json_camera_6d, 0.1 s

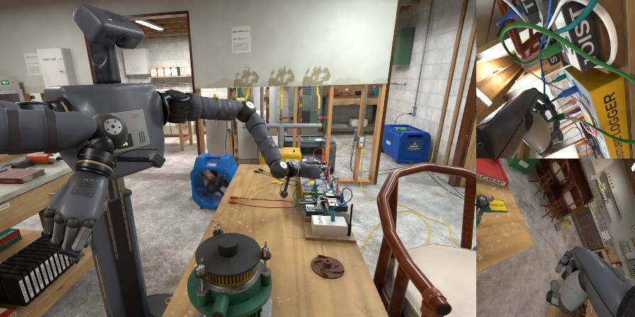R -273 163 450, -30 93 21, 22 28 -93, 7, tips 18 31 107, 18 64 108, 7 43 74, -10 40 66, -21 39 60. L 343 61 1168, 45 -3 89, -89 -8 44, 1, tips 17 -35 106, 19 -56 108, 6 -45 63, -10 -43 56, -22 -41 51. Base. Camera 532, -3 -95 -30
{"right": {"position": [-0.273, 0.163, 0.450], "rotation": [0.929, 0.236, 0.286, 0.216, 0.281, -0.935], "gripper": 0.007, "thumb": [0.018, 0.031, 0.107], "index": [0.018, 0.064, 0.108], "middle": [0.007, 0.043, 0.074], "ring": [-0.010, 0.040, 0.066], "little": [-0.021, 0.039, 0.060]}, "left": {"position": [0.343, 0.061, 1.168], "rotation": [-0.055, 0.996, 0.065, -0.892, -0.078, 0.444], "gripper": 0.001, "thumb": [0.017, -0.035, 0.106], "index": [0.019, -0.056, 0.108], "middle": [0.006, -0.045, 0.063], "ring": [-0.010, -0.043, 0.056], "little": [-0.022, -0.041, 0.051]}, "base": [0.000, 0.000, 0.000]}

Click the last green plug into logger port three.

{"right": {"position": [-0.273, 0.164, 0.450], "rotation": [0.929, 0.236, 0.286, 0.216, 0.282, -0.935], "gripper": 0.007, "thumb": [0.018, 0.030, 0.106], "index": [0.017, 0.064, 0.108], "middle": [0.007, 0.043, 0.075], "ring": [-0.010, 0.040, 0.066], "little": [-0.021, 0.039, 0.059]}, "left": {"position": [0.345, 0.079, 1.171], "rotation": [-0.053, 0.997, 0.057, -0.892, -0.072, 0.446], "gripper": 0.000, "thumb": [0.018, -0.042, 0.103], "index": [0.020, -0.048, 0.104], "middle": [0.006, -0.045, 0.063], "ring": [-0.010, -0.044, 0.056], "little": [-0.021, -0.041, 0.051]}, "base": [0.000, 0.000, 0.000]}
